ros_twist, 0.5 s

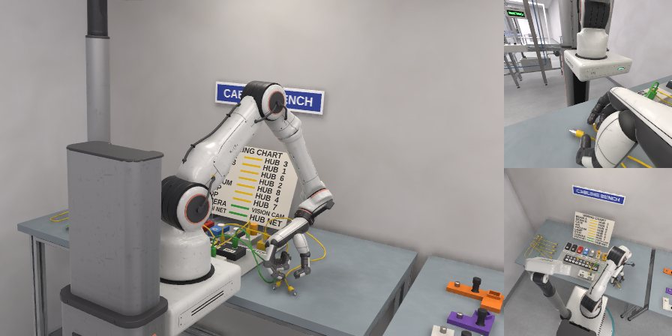R 369 -164 31, -35 -38 -86, -74 67 1, 12, tips 24 43 155, 25 91 157, 9 61 105, -14 57 94, -31 55 85. Base. Camera -860 -716 671, 85 48 -22, 51 -86 6

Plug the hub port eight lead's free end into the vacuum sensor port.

twist: {linear: {x: -0.023, y: -0.027, z: -0.044}, angular: {x: -0.01, y: -0.01, z: 0.00}}
gripper: {position: 0.012}
thumb: {thumb_x: 0.000, thumb_y: 0.000, thumb_z: 0.000}
index: {index_x: 0.000, index_y: 0.000, index_z: 0.000}
middle: {middle_x: 0.000, middle_y: 0.000, middle_z: 0.000}
ring: {ring_x: 0.000, ring_y: 0.000, ring_z: 0.000}
little: {little_x: 0.000, little_y: 0.000, little_z: 0.000}
cmd_vel: {linear: {x: 0.000, y: 0.000}, angular: {z: 0.000}}
